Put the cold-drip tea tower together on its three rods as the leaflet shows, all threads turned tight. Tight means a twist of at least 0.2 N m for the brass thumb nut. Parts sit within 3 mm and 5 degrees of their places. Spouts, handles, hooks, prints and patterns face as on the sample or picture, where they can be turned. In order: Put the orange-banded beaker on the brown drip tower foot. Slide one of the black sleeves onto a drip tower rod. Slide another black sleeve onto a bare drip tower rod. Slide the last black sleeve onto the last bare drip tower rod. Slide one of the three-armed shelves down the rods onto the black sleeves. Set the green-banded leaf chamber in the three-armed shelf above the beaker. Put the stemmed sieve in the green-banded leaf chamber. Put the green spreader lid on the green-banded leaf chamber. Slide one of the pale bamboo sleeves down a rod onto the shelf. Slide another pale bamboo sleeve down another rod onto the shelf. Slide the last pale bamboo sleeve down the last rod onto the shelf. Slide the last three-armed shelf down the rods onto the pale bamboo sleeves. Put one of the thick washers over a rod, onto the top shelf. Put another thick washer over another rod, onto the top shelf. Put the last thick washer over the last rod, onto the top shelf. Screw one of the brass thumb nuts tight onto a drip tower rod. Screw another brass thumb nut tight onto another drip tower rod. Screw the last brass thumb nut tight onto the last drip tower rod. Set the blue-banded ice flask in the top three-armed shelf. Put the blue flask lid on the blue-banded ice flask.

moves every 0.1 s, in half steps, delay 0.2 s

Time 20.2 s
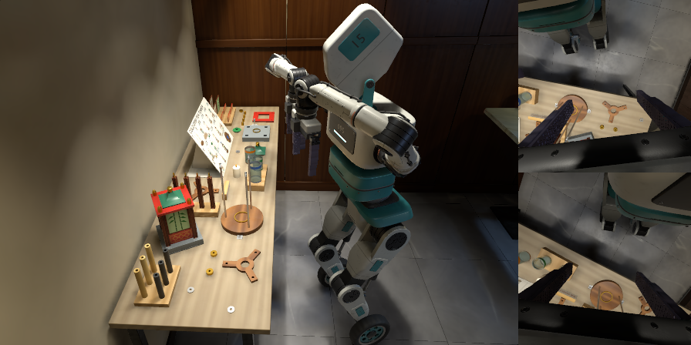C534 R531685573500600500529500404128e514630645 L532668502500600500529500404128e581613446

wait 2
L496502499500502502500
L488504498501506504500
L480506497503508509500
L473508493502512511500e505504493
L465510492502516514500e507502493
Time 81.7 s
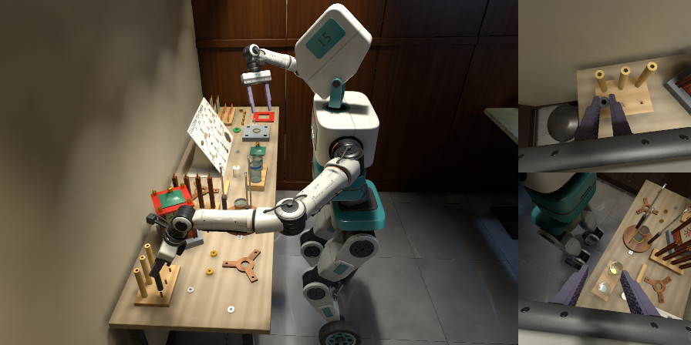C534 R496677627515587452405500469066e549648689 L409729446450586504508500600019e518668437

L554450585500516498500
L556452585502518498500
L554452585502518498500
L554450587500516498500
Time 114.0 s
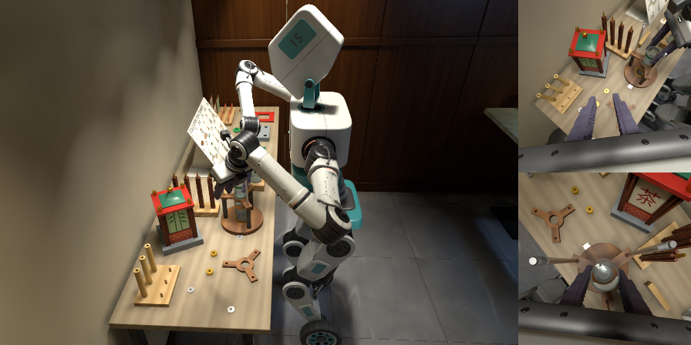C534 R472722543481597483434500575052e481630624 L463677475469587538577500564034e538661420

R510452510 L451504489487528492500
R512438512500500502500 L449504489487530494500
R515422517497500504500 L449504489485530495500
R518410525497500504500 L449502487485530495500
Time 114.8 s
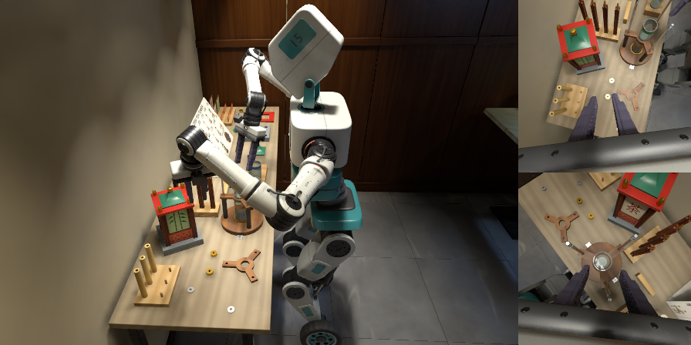C534 R478694551476595480434499575061e492618641 L443678470493595529596500526030e506654430

R501448589495500507500e555516601 L447502487484528501500e454464541
R497464599495500505500e559532606 L449504487484530501500e458466541
R494478603495500505500 L455506488484530501500e465468539
R492488604497500506500 L463512490485526504500e477474528
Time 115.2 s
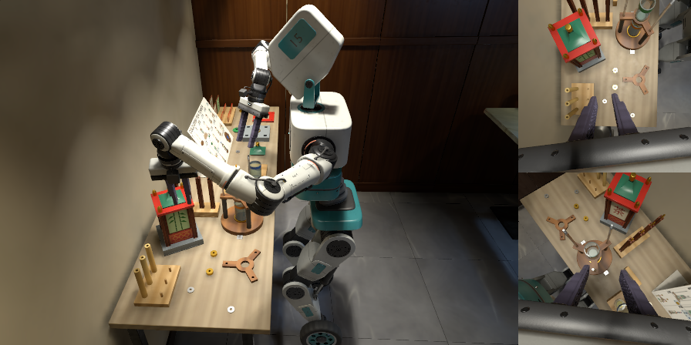C534 R479680569472593475434500575061e504621664 L432679467500598519600500504030e495646439

R490496606497500504500 L477516492487520504500e487484516
R490498606497500504500 L490516496491514503500e495494505
R490498606497500506500 L498512500496508501500
R488498605497500506500
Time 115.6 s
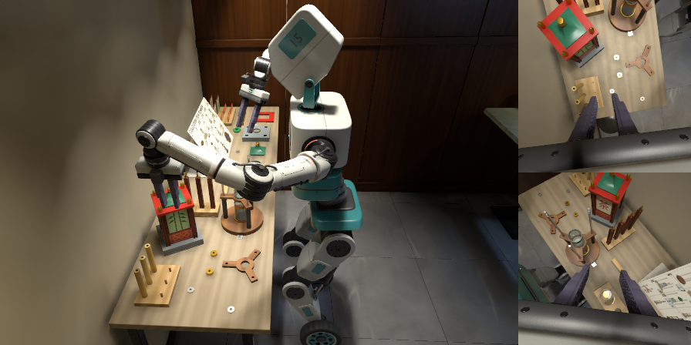C534 R477678592468590471433500575061e521635684 L425682465501600509599500486030e492643444

R488498605497500504500
R488498603497502504500
R490500592497502504500
R493500576499502504500
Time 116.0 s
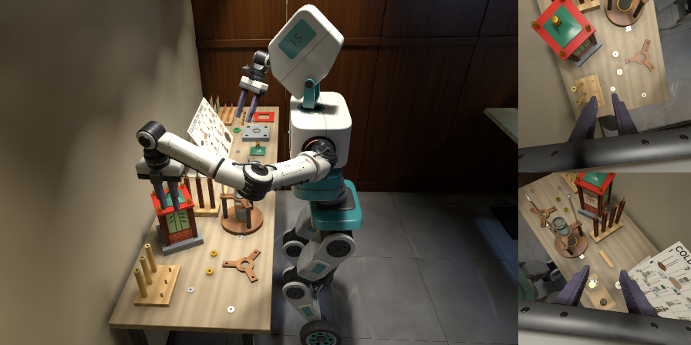C534 R474677615465588468433500574061e539651693 L425683465501600508599500484030e492643443

R493498550500500502500
R495498528500500502500
R498500512
hold
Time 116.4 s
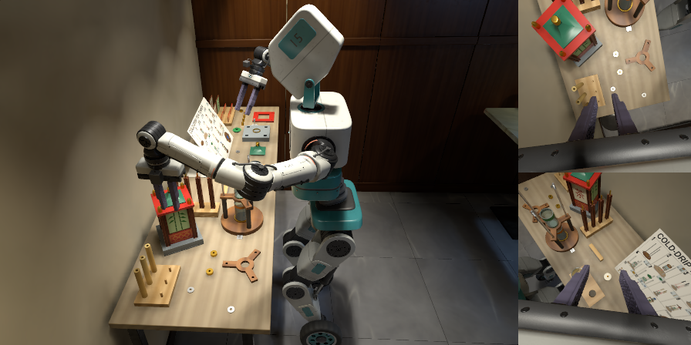C534 R473677629463587466433500574061e547657695 L425682465501600508599500484030e492643443

hold
hold
hold
hold
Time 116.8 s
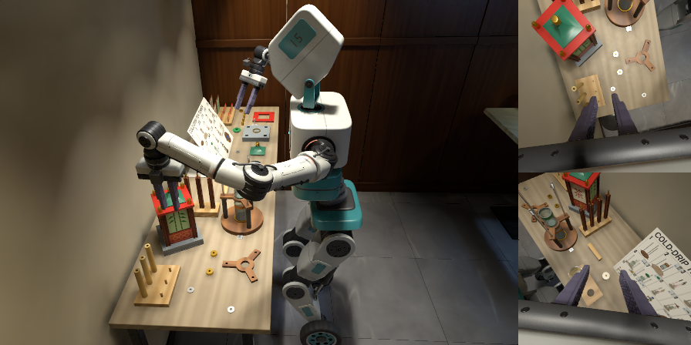C534 R473677630462586467433500575061e547657695 L425683465501600508599500484030e492643443

B496500493
B489500482
B481501469
R504498503 L502496502 B473501457
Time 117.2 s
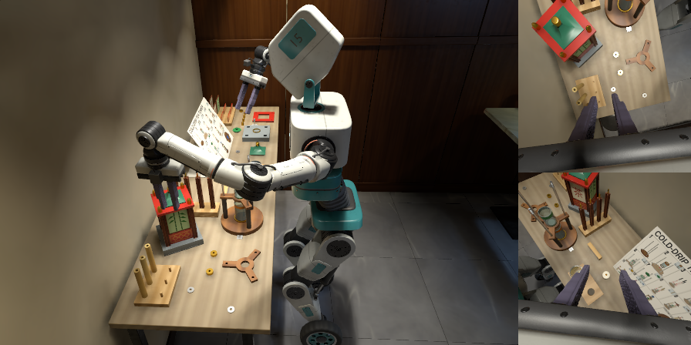C534 R476677632462587468435500576061e552657695 L424683468502600508598500481030e491643445

L500498502 B466501447
R504500501 B461502438
R504500501 L502498502 B458503431
B456503427
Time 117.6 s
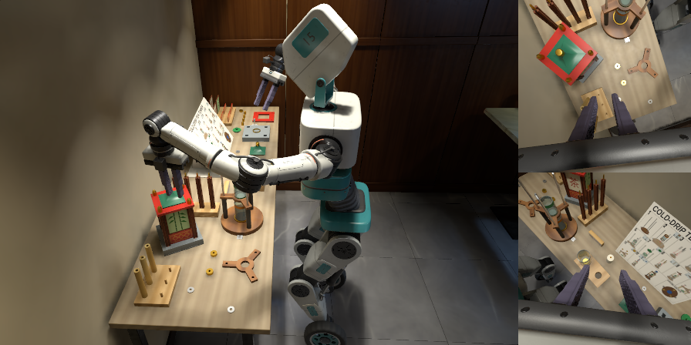C534 R503677643457586474448500585061e588657693 L426683489503600507594500466030e488643456

B454503425
L500500500 B454503425
B455503427
B458503432
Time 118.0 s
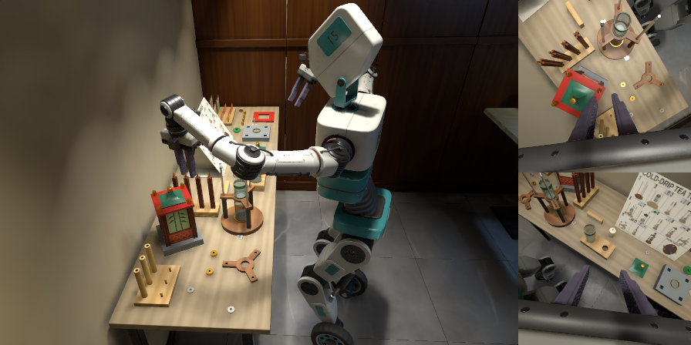C534 R544677650452586484469500595061e638658680 L434682518504600506584500446030e487643471

B462503439
B468502448
L498502498 B474501458
B482500469
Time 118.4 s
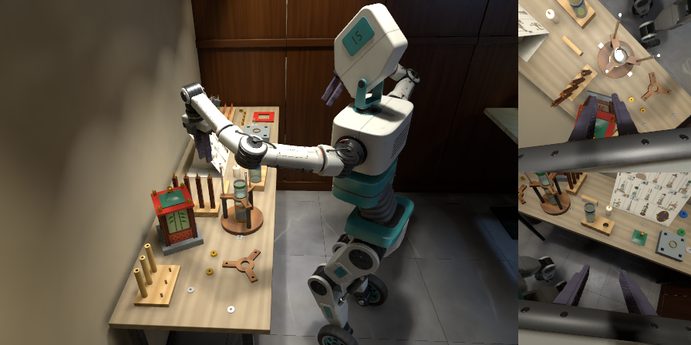C534 R579677648450586494487500599061e676658660 L446682540505600505572500431030e489643484

B489500481
R496500501 L496502499 B497500492
L496502497 B505500493
B514500485
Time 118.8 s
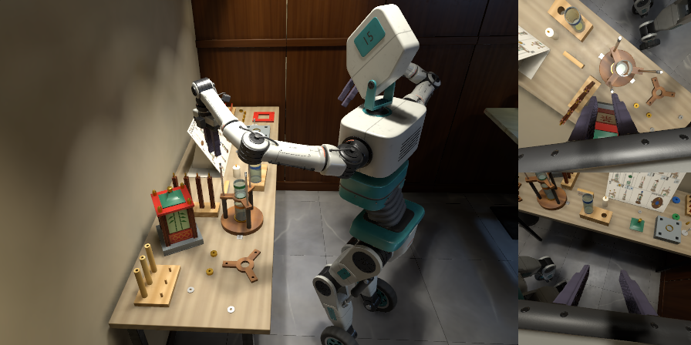C534 R590677647449586497494499600061e688657652 L451682547505600505568500426030e490643488

R498502502 B521500474
R500502502 L501500506 B528499463
B535498454
R502502502 B542498446
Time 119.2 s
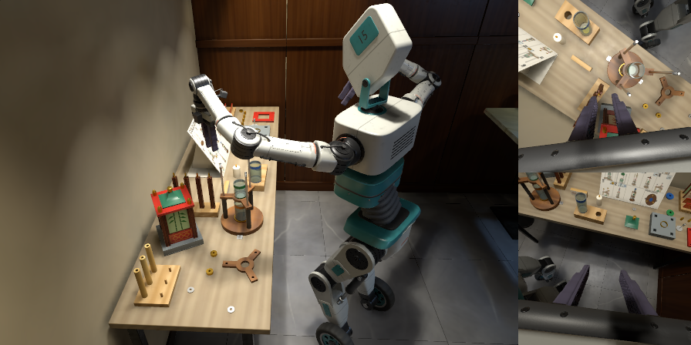C534 R592677654450586501501499600061e690657652 L446682564506600505562500422030e481643503

L499502504 B547497438
B552497432
B556496428
B558496424
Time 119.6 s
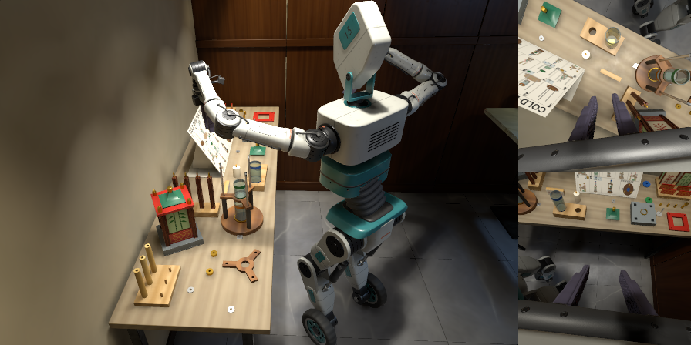C534 R600677670451586510519499598061e696657650 L440683609507600504547500412030e463643543

L500500502 B560496422
R502500500 B561496421
R502500500 B561495421
B559495423
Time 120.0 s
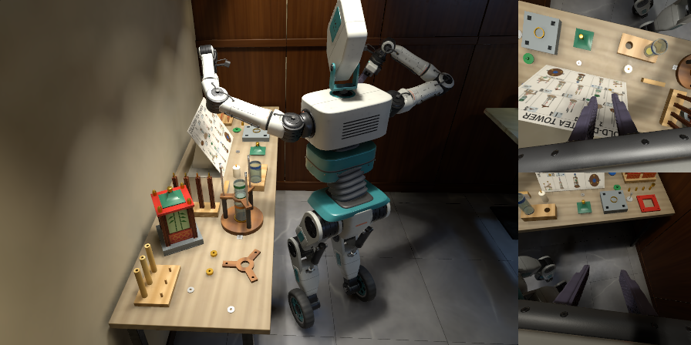C534 R614677689454586521542499591061e703657647 L444683668508600502525500403030e451643598

B556496426
B553497430
B549497436
B543497444
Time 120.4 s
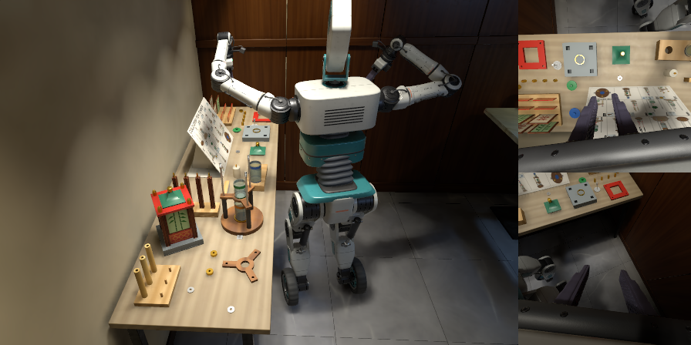C534 R633677703460586531561500579061e709658642 L462683721508600500502500400030e453643651

L500498498 B537498452
R498500498 B531499460
B524500469
L498500498 B516500479
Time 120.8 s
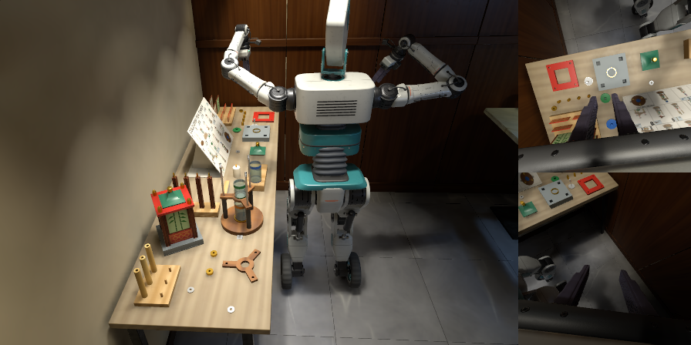C534 R646677711466586537573500569061e713658638 L480682754507600499487500401030e460643687

B508500490
R498498498 L497498495
R498498500
L498500500
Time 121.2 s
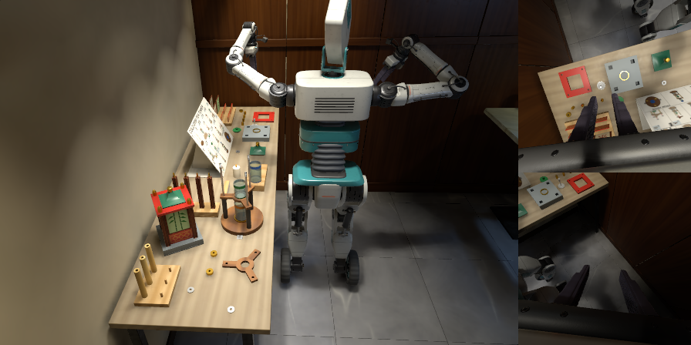C534 R650677712467586538575500566061e714657637 L486682762507600499483500402030e463643695

hold
hold
hold
L500504502
L497518508
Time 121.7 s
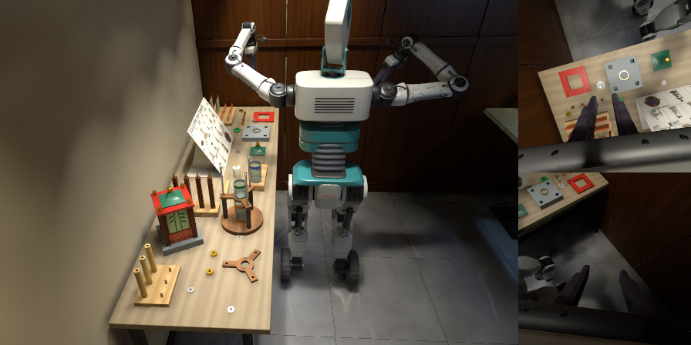C534 R649677712467586538575500566061e713657637 L485682762508600499483500401030e463643695

L493538515500502502500
L490568521502506502500
L490590523502508502500
L490602521501506504500
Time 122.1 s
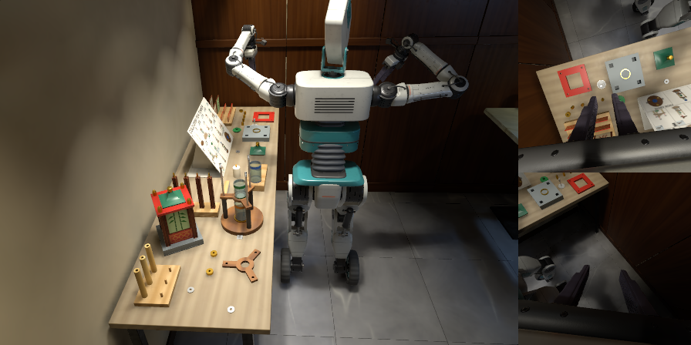C534 R650677712467586538575500566061e713657638 L484691765507600499481500402030e462646696

L493606517501506504500
L496608511501508504500
L494608509501508504500
L497608506502506502500
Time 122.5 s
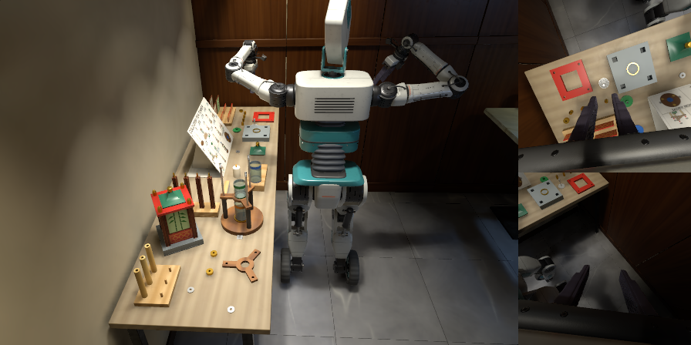C534 R650677712467586538575500566061e713657638 L482714768503600499475500403030e461655697

L499606504502506502500
L500592500502506502500e498528500
L500576500502506502500e500520498
L500552500502504502500
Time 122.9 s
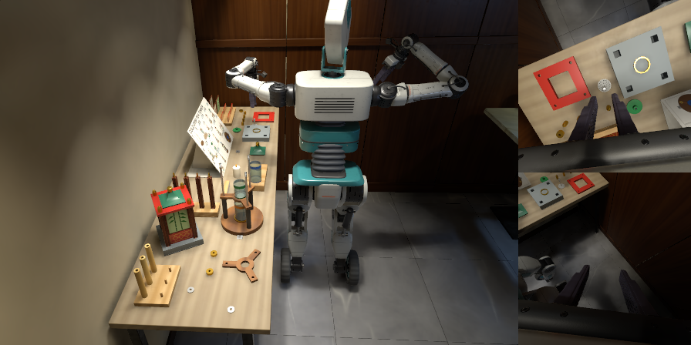C534 R649677712467586538575500566061e713657638 L482737769501600499471500404030e461663697

L500530500
L500512500
hold
hold
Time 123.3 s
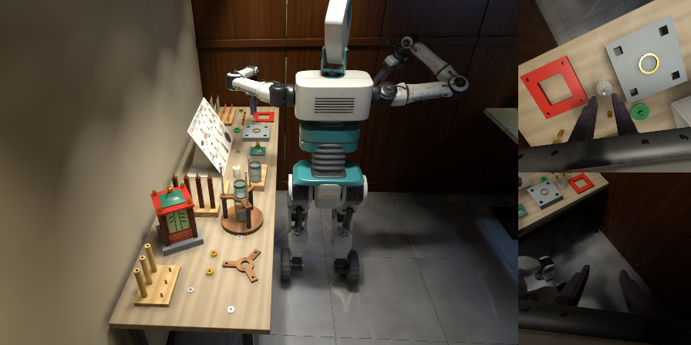C534 R649677712467586538575500566061e714657637 L482745769500600500469500405030e462666698

L500518500
L500536500
L500548500
L500550500
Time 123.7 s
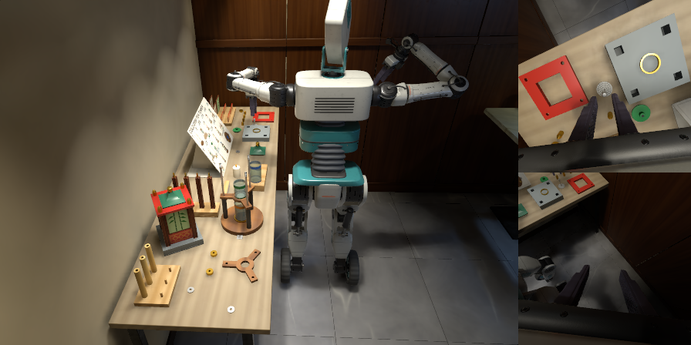C534 R650677712467586538575500566061e714657637 L482749769500600500469500405030e462668698

L500538500
L500518500
L500506500502498500500
hold
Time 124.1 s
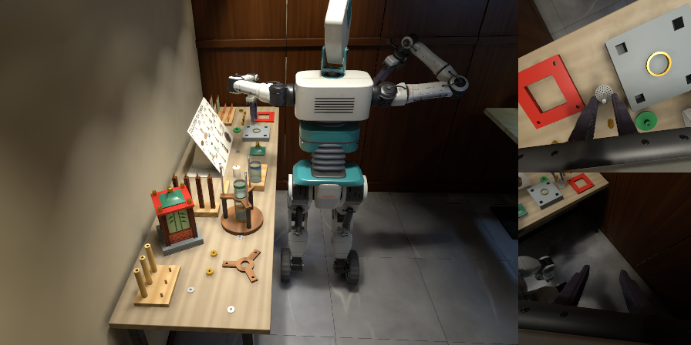C534 R649677712467586538575500566061e714657637 L482756769500600500469500405030e463671699

L500500500
L500500500500500500470
hold
hold
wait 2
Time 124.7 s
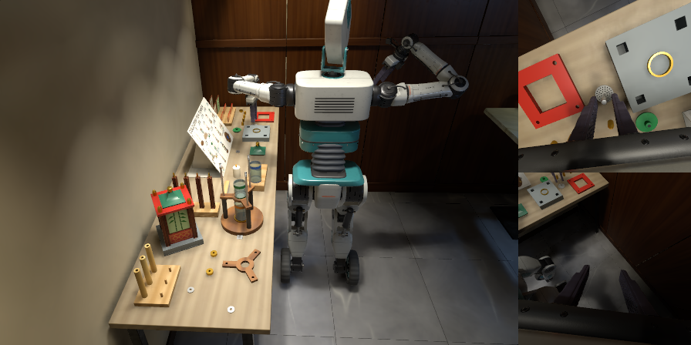C534 R649677712467586538575500566061e714657637 L482757769500600501470501405030e463671698

hold
hold
hold
L502488500
L502474500
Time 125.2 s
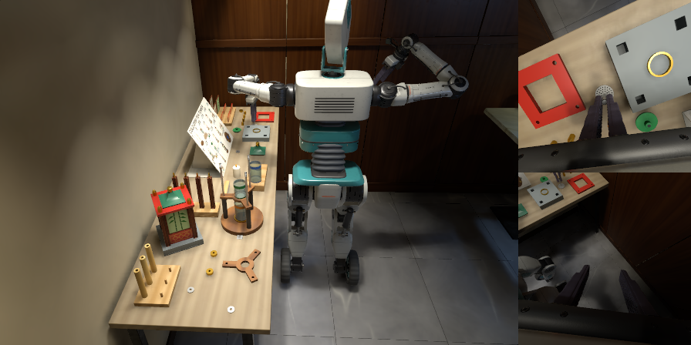C534 R649677712467586538575500566061e713657637 L482757769500600501470501405010e463671698

L507454497
L518436491
L538424480
L556422469
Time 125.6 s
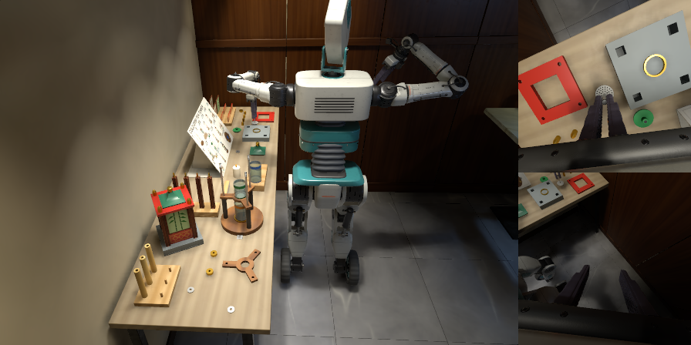C534 R649677712467586538575500566061e713657637 L484747768500600501470501405010e461667697

L565424463498502500500
L570428461
L572430462
L572430460e511464508
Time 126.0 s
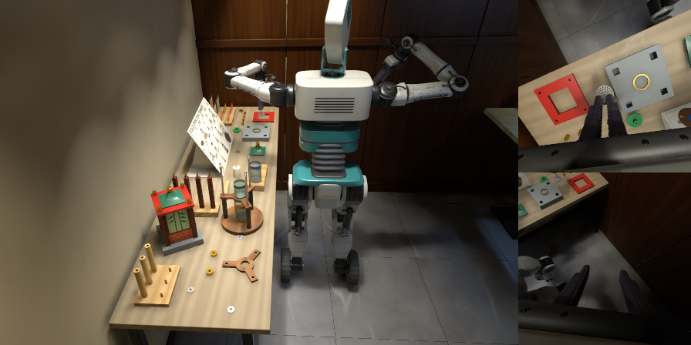C534 R649677712467586538575500566061e714657637 L497731761500600501469501405010e459661695

L572428460e514462511
L572428462
L572428462
L572430462
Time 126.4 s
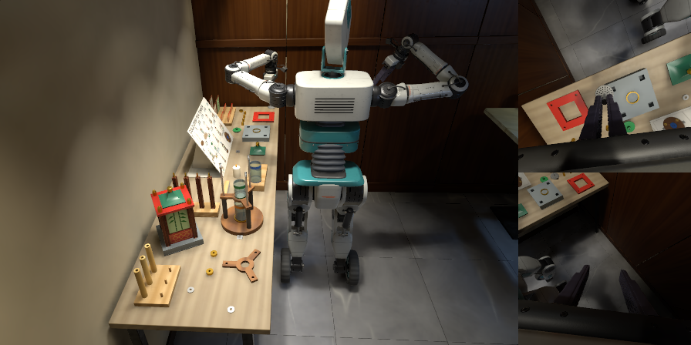C534 R649677712467586538575500566061e713657638 L515713751500600501469501405010e462654697

L572428462
L572428462
L572430460
L572430462
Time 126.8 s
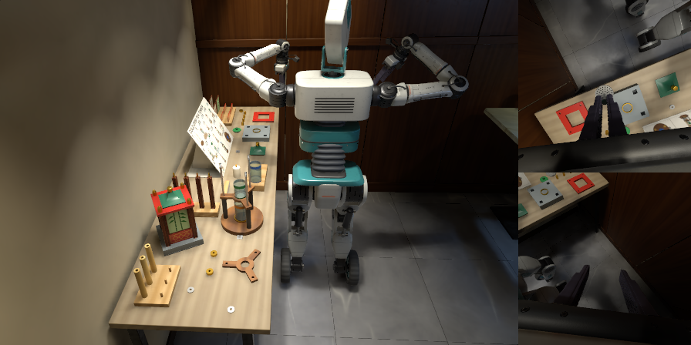C534 R649677712467586538575500566061e713657638 L529699744500600501469501405010e469647701

L572428462e548450515
L569430463e550434505
L561440466e545442500
L550450472e538460501
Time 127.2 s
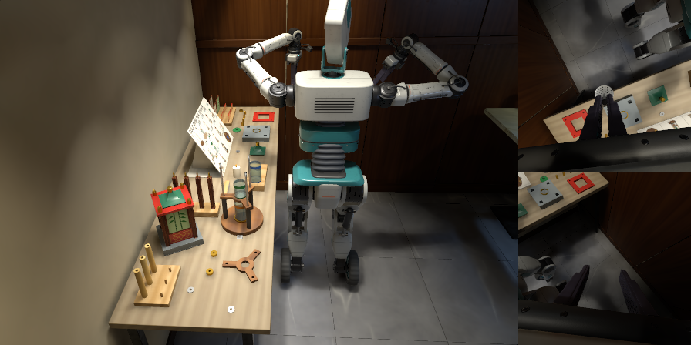C534 R649677712467586538575500566061e713657638 L544683736500600500469500405010e479635704

L531468483500502500500e526472501
L518482491e515478496
hold
L502498500
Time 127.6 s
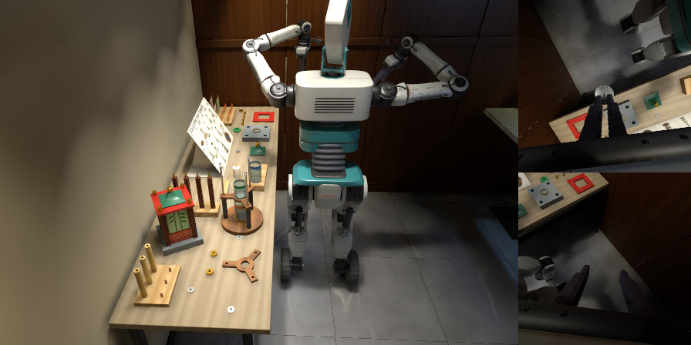C534 R649677712467586538575500566061e713657638 L552676731499600500468500405010e485628704

hold
hold
hold
B496500505
B491500513
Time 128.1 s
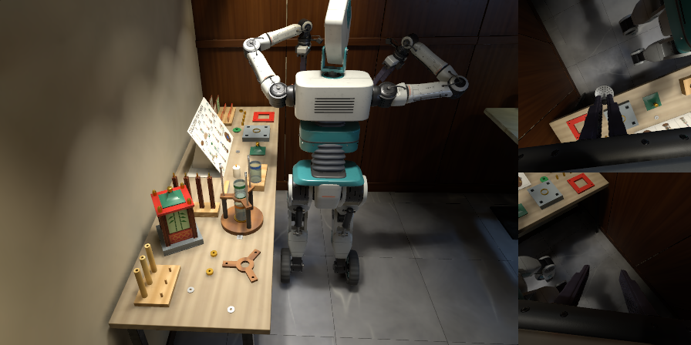C534 R650677712467586538575500566061e713657638 L553675731500600500468500405010e485628704

B484500523
L499498496 B478499532
R498500500 L498498498 B472499540
L498498498 B467499548
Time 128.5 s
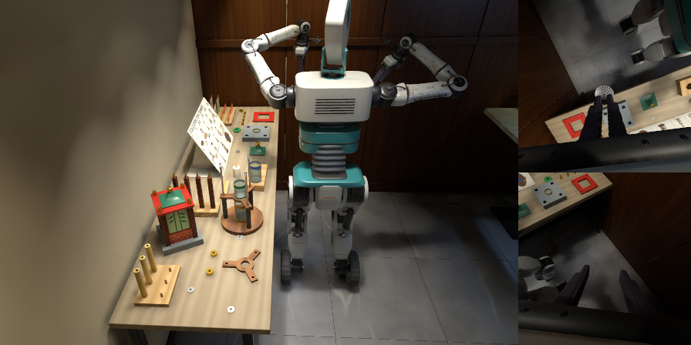C534 R645677711465586536572500570061e712657640 L547676725499600500473500404010e480628692

B462498556
B458497562
L500500498500498500500 B454497567
R500498500 B451497572
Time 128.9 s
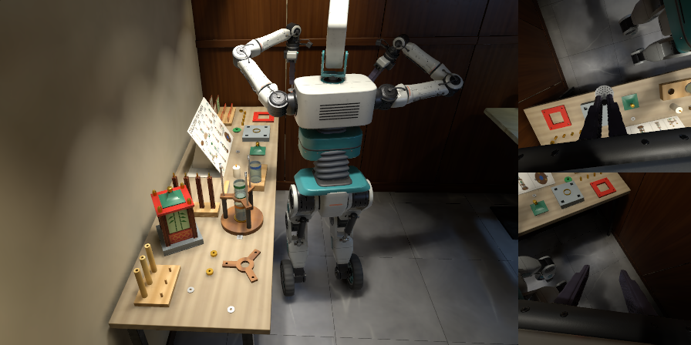C534 R631677706460587530560500580061e708657647 L532675704500600500488500401010e471628659

B448496576
B447496579
B446496580
L500498500 B446496580
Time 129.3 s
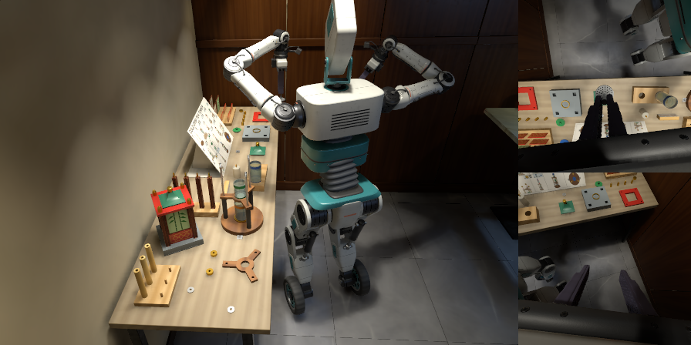C534 R612677694454587521541500591061e701657654 L516676671500600500512500401010e467628611

B446496580
B447496578
B449496575
B452497571
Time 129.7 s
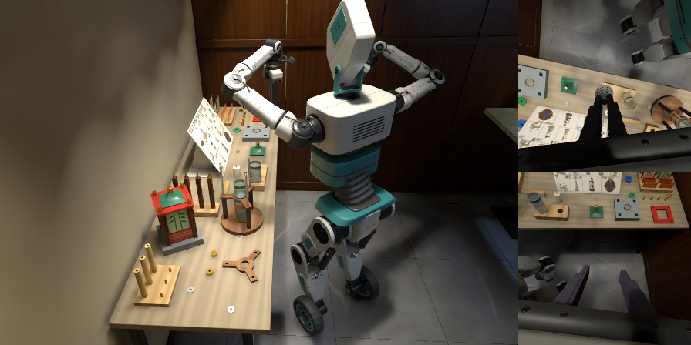C534 R596677677451587509517500598061e692657660 L509675631500600500535500407010e475628562

B455497566
B459498559
L502500502 B464498553
B470499546
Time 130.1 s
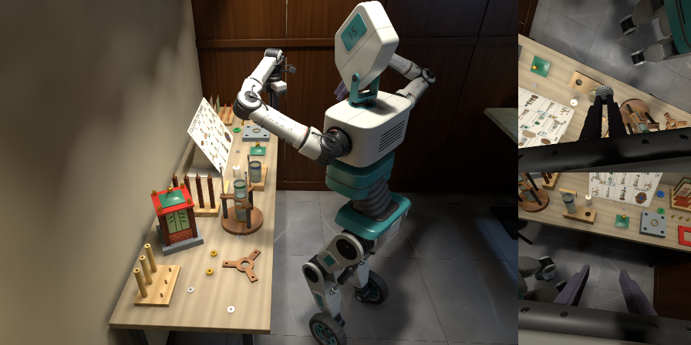C534 R586677660450587498496500600061e683657663 L510675596500600500554500416010e491628523

R500502502 B475499537
B480500528
R502500502 L500500502 B487500520
B493500511
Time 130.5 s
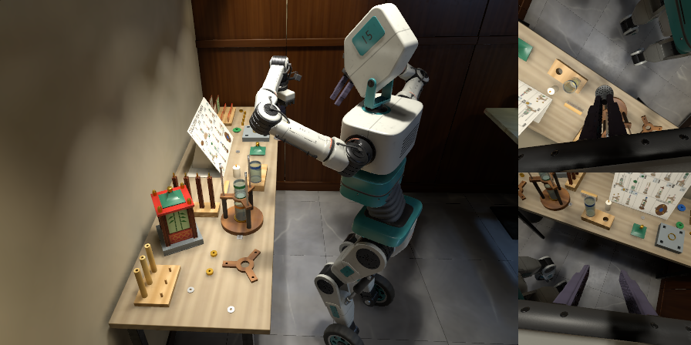C534 R581677648450587492483500599061e678657664 L515675575500600500565500424010e504628502

R500502502 L497502504 B500500506
B509500513
L500500502500502500500 B519500527
L496502499 B528501541
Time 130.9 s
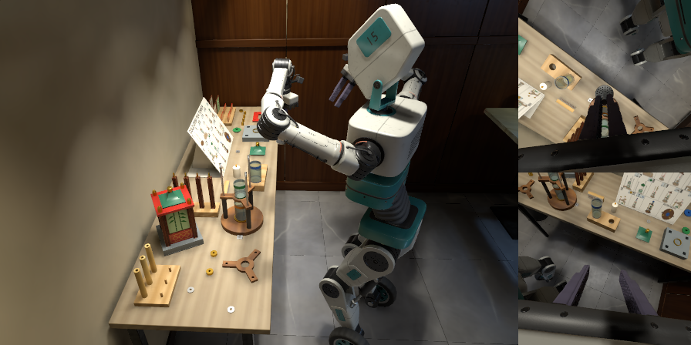C534 R580677646451586490480499598061e674657666 L515675571499600500568500426010e505628499

R494500501 L496502499500500498500 B536502553
R496500499 B542503563
B545503569
L498500498 B547503572
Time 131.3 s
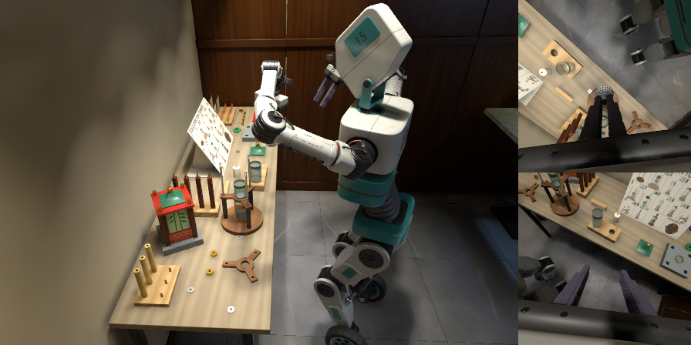C534 R554677646452586484467500594061e641657680 L500675563500600500577500436010e500628489

B547503572
B546503569
B542503563
B535502554
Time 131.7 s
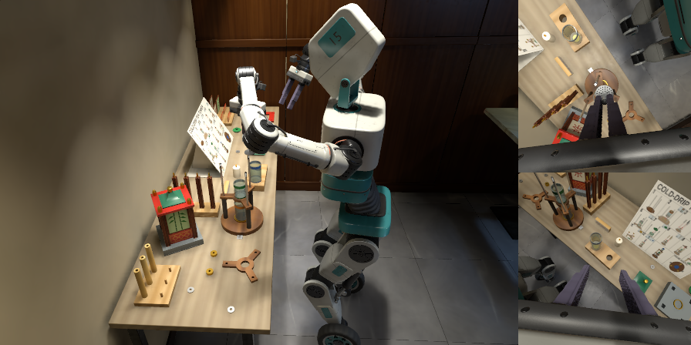C534 R513677639457586474447500585061e591657691 L479675546500600500589500454010e495628473

B527501542
B519500529
L502498502 B510500515
R504500503 L501500504
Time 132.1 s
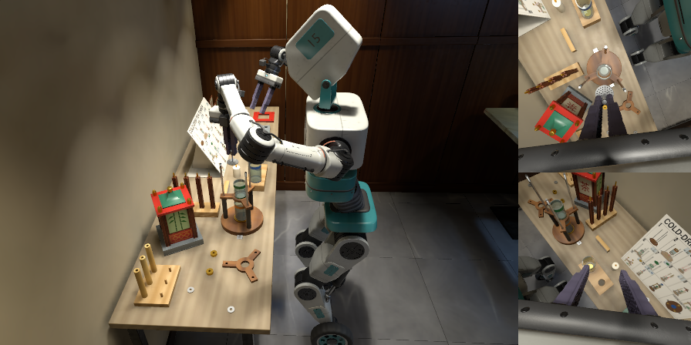C534 R486677629462587467435500576061e560657692 L467675532500600500595500468010e494628464

hold
hold
hold
hold
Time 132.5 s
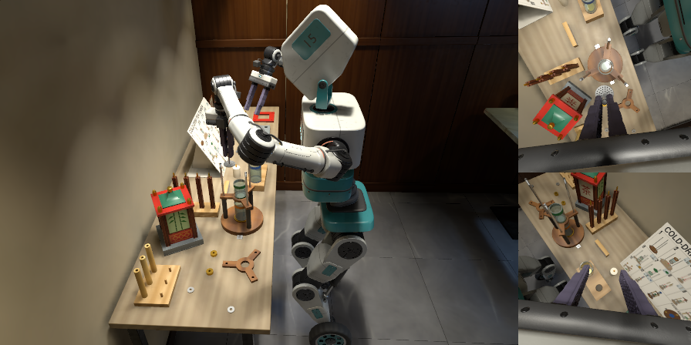C534 R485677628462586467434500575061e559657692 L466675531500600500595500469010e494628464

hold
L502500502
L506510511
L514520525
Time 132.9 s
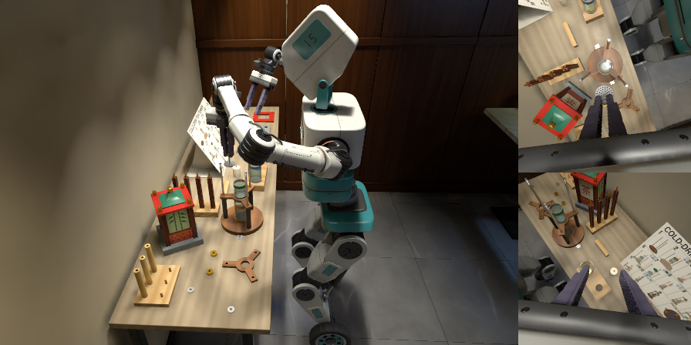C534 R484677628462586467434500575061e559657692 L466675531500600500595500469010e494628464

L523538545
L531554556500502500500
L525564545
L516564527
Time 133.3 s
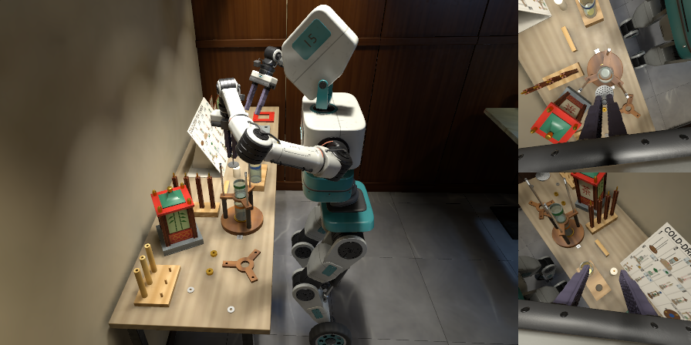C534 R484677628462586467434500575061e559657692 L471683539500600500595500469010e491629468

L508554512
L503542505
L500538502
L500538500
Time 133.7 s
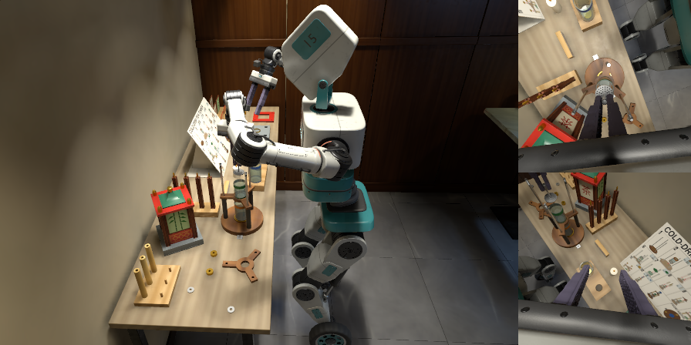C534 R484677628462586467434500575061e559657692 L473695543500600500595500469010e488634470

L498526498e498506498
L500512498
L500502500
hold
